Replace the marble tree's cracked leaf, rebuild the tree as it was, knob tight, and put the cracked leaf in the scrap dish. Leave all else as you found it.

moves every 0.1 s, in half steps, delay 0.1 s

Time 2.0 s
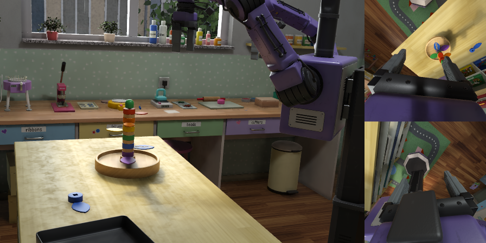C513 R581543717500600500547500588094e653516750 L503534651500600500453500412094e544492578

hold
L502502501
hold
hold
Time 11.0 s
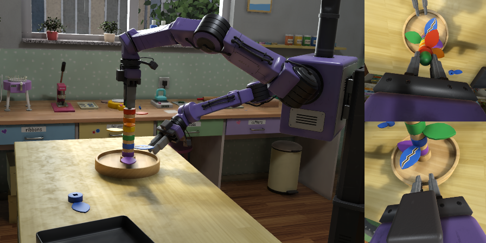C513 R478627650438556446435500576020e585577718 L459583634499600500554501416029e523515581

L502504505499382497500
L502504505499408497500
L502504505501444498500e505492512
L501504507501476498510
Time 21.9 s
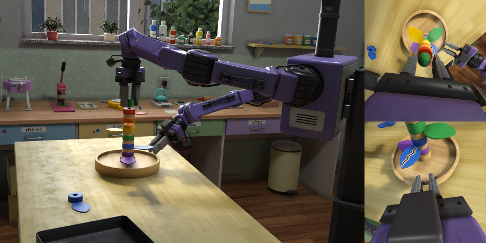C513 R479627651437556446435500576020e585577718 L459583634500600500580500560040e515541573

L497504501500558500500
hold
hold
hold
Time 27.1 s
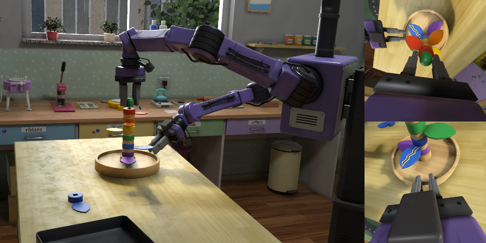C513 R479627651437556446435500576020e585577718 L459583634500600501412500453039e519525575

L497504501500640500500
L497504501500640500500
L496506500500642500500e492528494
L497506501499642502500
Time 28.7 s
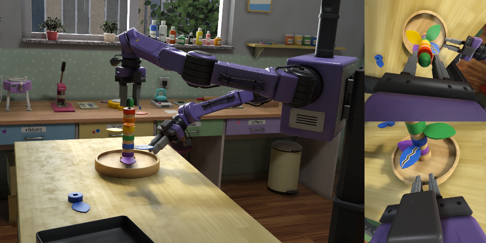C513 R479627651437556446435500576020e585577718 L459583634500600500588500547039e515541573

hold
L497504501500510500500
hold
hold
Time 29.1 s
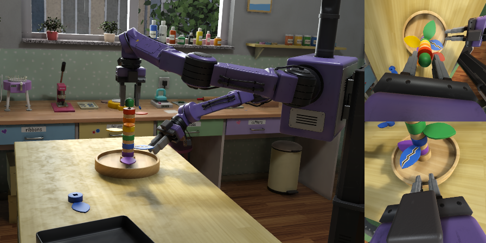C513 R479627651437556446435500576020e585577718 L459583634500600500595500530039e515542573

hold
L497504501500478500461e500502500
L497504501500452500500
L497504501501414498500
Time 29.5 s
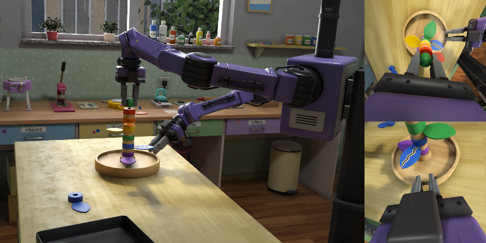C513 R478627651438556446435500576020e585577718 L459583634500600500592500539029e515542573

L499504502501386498500
L499504502501368498500e503478499
L499504502500362500500
L499504502501360498500
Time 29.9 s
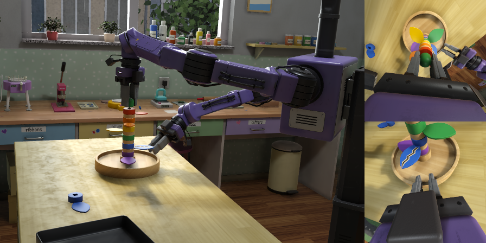C513 R478627651438556446435500576020e585577718 L459583634499600500548500588029e515539573

L501504503501360498500
L501504503501358498500e505476503
L501504503501358498500
L500504504501358498500
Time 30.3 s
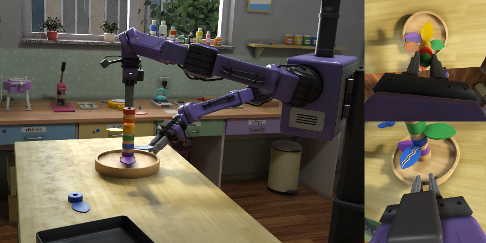C513 R478627651437556446435500576020e585577718 L459582634499600500471500596029e516534573

L500502504501358498500e506474505
L500502504503360499500
L499502506502360501500
L499502506502360501500e508470506
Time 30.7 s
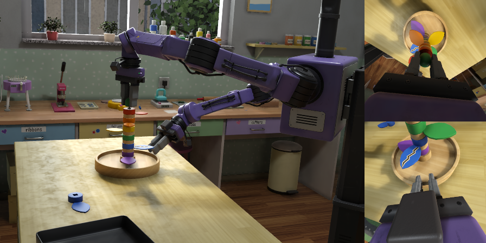C513 R479627651438556446435500576020e585577718 L459582633500600500411500546029e517530574

L499502506502358501500
L498502508502358501500e508476506
L498502508502358501500
L496502507502358501500
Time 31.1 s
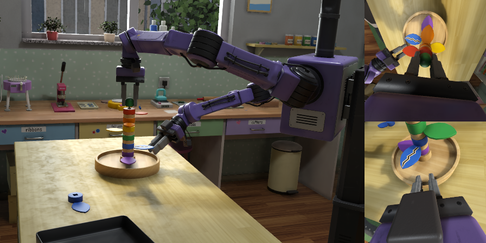C513 R479627650438556446435500576020e585577718 L459582633500600500405500468029e519526575

L496502507500358500500
L496502507500358500500e511472514
L495502506500360500500e511474514
L496502504500360500500e511474514
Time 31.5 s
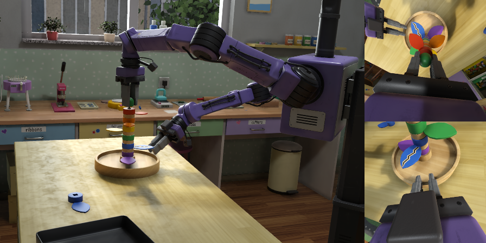C513 R479627651438556446435500576020e585577718 L460582634501600500456500410029e520521577

L496502504499358502500
L496502504500358500500
L496502504500358500500e515472523
L496502504500358500500
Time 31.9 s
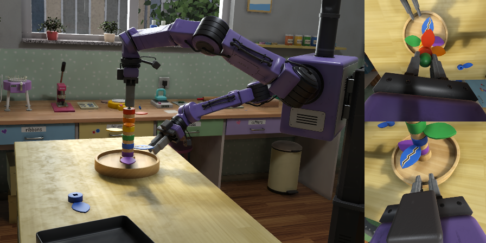C513 R479627651437556446435500576020e585577718 L460582634500600501534501406029e523517580

L496502503498362499500
L496502503498380499500e512482521
L496502503500406500500
L497498501500442500500
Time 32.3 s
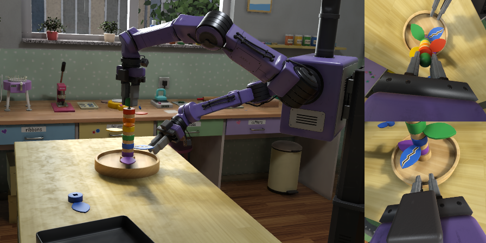C513 R479627651437556446435500576020e585577718 L459582634500600500587501450029e525513584

L497494501
L497492501
hold
hold
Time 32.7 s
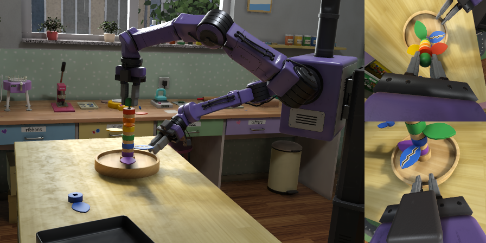C513 R478627651437556446435500576020e585577718 L459582634500600500592501461029e525513584

hold
L497500501500500500506
L497506501
hold
L497508501500504500510
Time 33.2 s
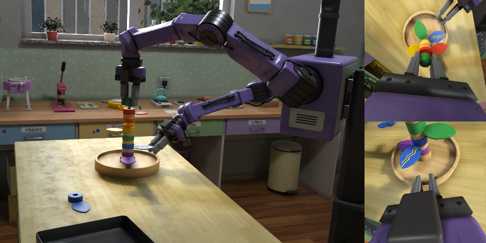C513 R479627651437556446435500576020e585577718 L459582634499600500592501462029e525513584

L497508501498522499500
L498508499498546499500
L498506499498580499500
L497504501500608500500
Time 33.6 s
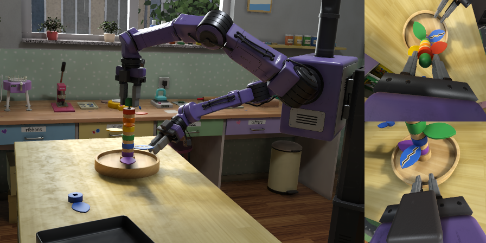C513 R479627651437556446435500576020e585577718 L459582634499600500582500443039e524514584

L497504501501626498500e486524475
L496504500500632500500
L496504498500634500500
L496506498500634500500e488526479
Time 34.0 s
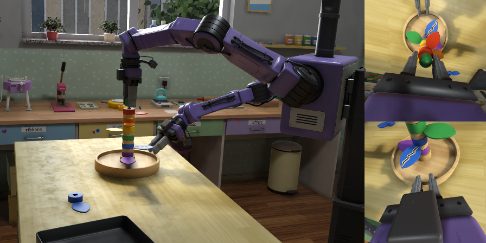C513 R479627651437556446435500576020e585577718 L459582634500600500524500403039e522517580

L497504501500634500500
L497504501500634500500
L497504501500634500500e487526485
L497506501500636500500
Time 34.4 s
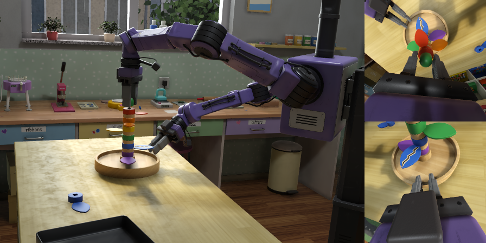C513 R479627651437556446435500576020e585577718 L459582634500600501451500413039e520522577

L497504501498636499500
L497504501500636500500e490526488
L497504501500634500500
L497504501500634500500
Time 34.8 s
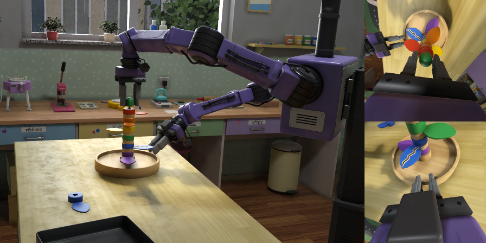C513 R479627651437556446435500576020e585577718 L459582634500600501404500472039e518526575

L496504498499634502500e491526491
L497506501499634502500
L497504501500636500500
L497504501500636500500
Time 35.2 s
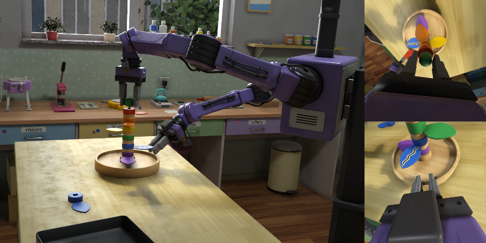C513 R479627651437556446435500576020e585577718 L459582634500600500411500545039e517530574

L496504500500636500500e494526495
L497504501500632500500
L497506501500614500500
L497504501500588500500
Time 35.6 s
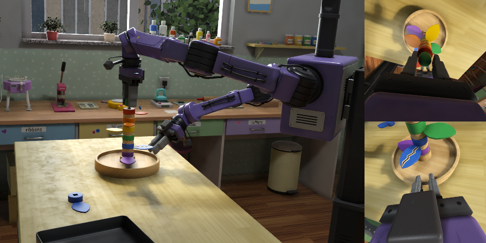C513 R479627651437556446435500576020e585577718 L459583634500600500465500594039e516534573

L497504501500554500500
L497504501500524500497
L498504499500488500497
L498504499500454500497e501496498
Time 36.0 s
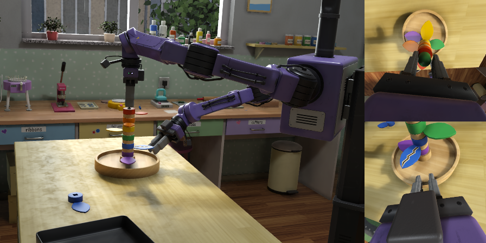C513 R479627651437556446435500576020e585577718 L459582634500600500486500599036e516535573

L497504501500416500500
L497504501500386500497
L497504501500368500500
L496502503500362500497e506476505
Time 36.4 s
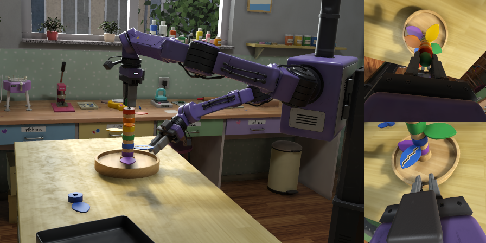C513 R479627651438556446435500576020e585577718 L459583634500600500437500577030e517532573

L496502503501360498500
L497502501501358498497
L497502501501358498497
L497502501500358500497e509470509
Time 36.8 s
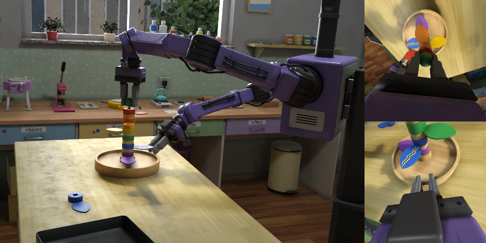C513 R478627651438556446435500576020e585577718 L459582634500600500400500509029e518528574

L499502502500358500497
L499502502500362500497
L499502502501380498497
L499500502501406498497e507484508
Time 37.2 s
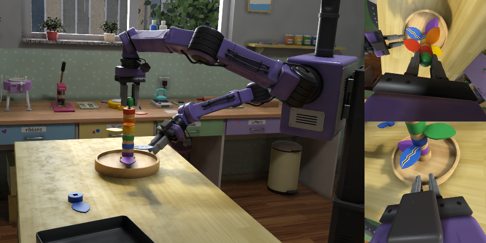C513 R478627651437556446435500576020e585577718 L459582634500600500423500437029e519523576

L499498502501442498497
L499494502500472500497
L499494502500490500497
L499498502500498500497
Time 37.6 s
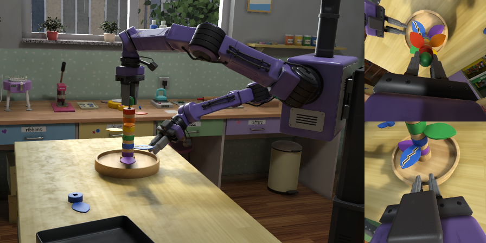C513 R479627651437556446435500576020e585577718 L459581634500600500441500419029e520522577

L497502501500500500497
L496504500500500500497
L496504498500500500497
L498504499500500500497
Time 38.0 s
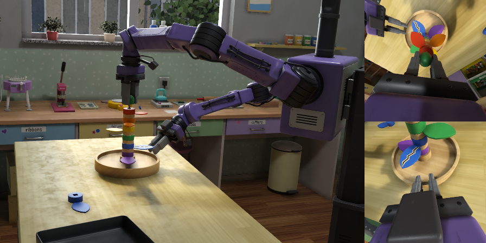C513 R479627651437556446435500576020e585577718 L459581634499600500442500419029e520522577

L497504501500500500497
L497504501498500499497
L497504501499500497497
L497506501501500498497
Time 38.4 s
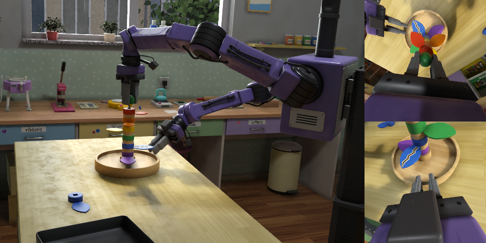C513 R479627651437556446435500576020e585577718 L459581634500600500442500419029e520522577

L497506501501502498497
hold
L497504501500500500500
R499510502 L497502501500500500497
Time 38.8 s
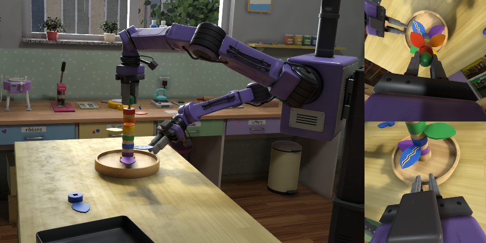C513 R479627651437556446435500576020e585577718 L459581634500600500441500419029e520522577

R501498503 L497498501
R513480511 L504490497500502500500
R533460523 L514480494500508500497
R558446540e537458583 L536486486500518500497
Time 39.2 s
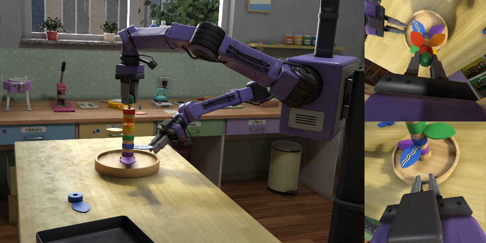C513 R480625652438557446435500576020e585574722 L459580634500600500440500420029e521521576

R585446553e558458600 L560504478500528500497
R599452562e574466603 L578528474500538500497
R603456566e585466600 L584546470500544500497
R603458566e591468592 L583558467500548500497
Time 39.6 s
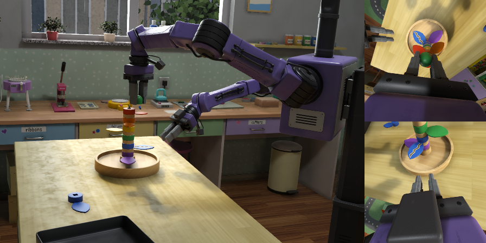C513 R494616661438557447435500576020e596568738 L470582630500600500427500432029e523520565

R605460567e597468583 L580564468500548500497
R603460566e602472575 L578570469500548500497
R601460566 L576572473500548500497
R586466556 L571578475498550499497e506540447
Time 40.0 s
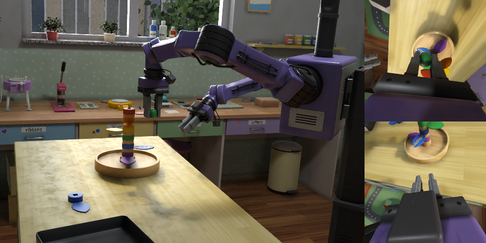C513 R511609672438557447435500576020e612564750 L483592625499600501411500455029e524524553

R566474542 L565584476498550499500
R541486525 L561590476498548499497
R521494512 L556596476501548498497
L554598477501548498500
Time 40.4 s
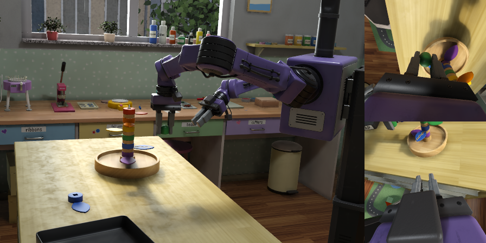C513 R520605678438557447435500576020e622561755 L493606621500600500402500481029e525530546

L552600481501548498500e500544478
L552600481500548500500e500542482
L552600481500548500500e500544482
L546600483500544500500e498540486
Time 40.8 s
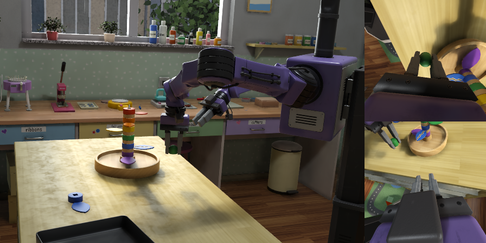C513 R520605678438558447435500576020e622561755 L502622618500600500400500509029e525537543

L538600485500536500497
L527590491500524500500
L515570496
L505544498
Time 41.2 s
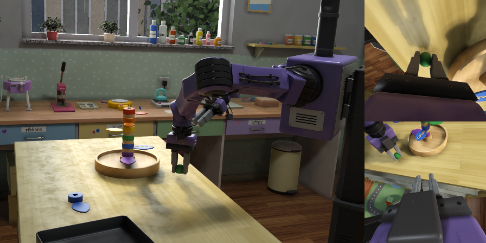C513 R520605678438558447435500576020e622561755 L507637616500600500403501525029e523543544

hold
L501510498
L501508498500500500497
L501508498500500500497
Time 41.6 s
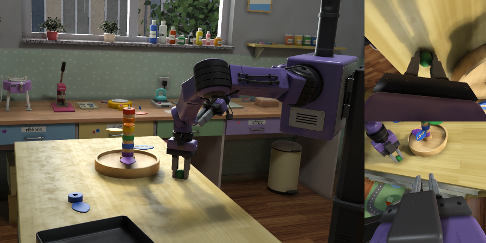C513 R520605678438557447435500576020e622561755 L507639616500600500403500526029e523543544

L501508498500500500497
hold
hold
L501508498500500500531
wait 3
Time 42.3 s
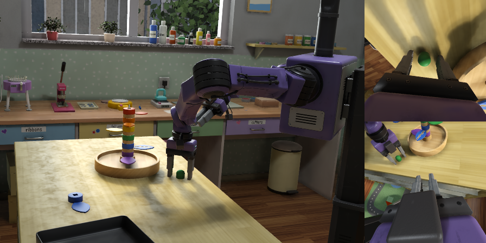C513 R520605678438557446435500576020e622561755 L506639616500600500403500526060e523543545

L505500498
L505484498
L501460498499502502500
L491432500497508505500
L484424501495518511500e512476488
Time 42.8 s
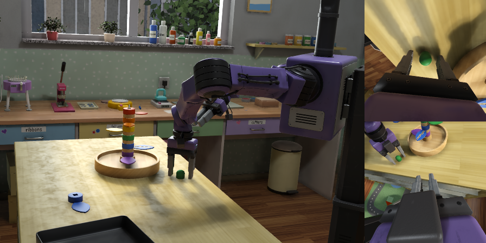C513 R520605678438558446435500576020e622561755 L507635616500600500404500526060e524541543

L476430504490530515500e507478495
L471442506488538521500
L466448506485542522500
L464450505484544523500
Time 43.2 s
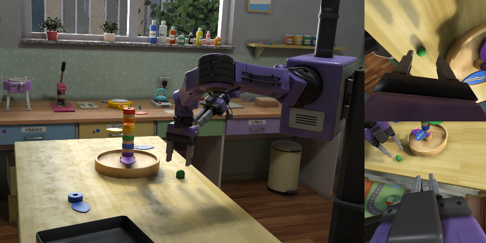C513 R520605678438557446435500576020e622561755 L503624616490599496409493542060e525538543

L466450506484544523500
L465450507486544524500
L465450507487542522500
L465450507487542522500
